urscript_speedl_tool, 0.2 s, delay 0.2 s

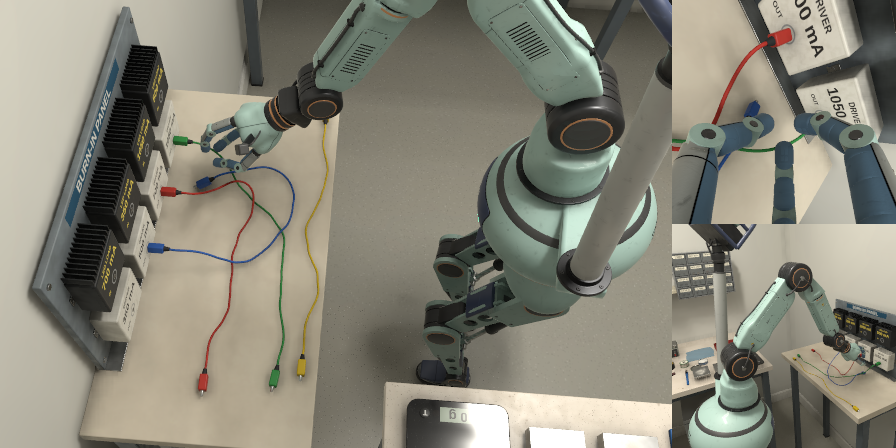R -185 1039 758, -76 65 -4, -37 -38 85, 22, tips 0 -19 147, 16 10 147, -16 10 147. Base. Camera 1147, 3 86 50, 100 -4 0

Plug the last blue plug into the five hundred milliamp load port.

speedl(in_tool([-0.014, -0.006, 0.029, 0.05, -0.04, -0.01]), a=5)
rq_move(216)
set_thumb([0.000, 0.000, 0.000])
set_index([0.000, 0.000, 0.000])
set_middle([0.000, 0.000, 0.000])
set_base([0.000, 0.000, 0.00])
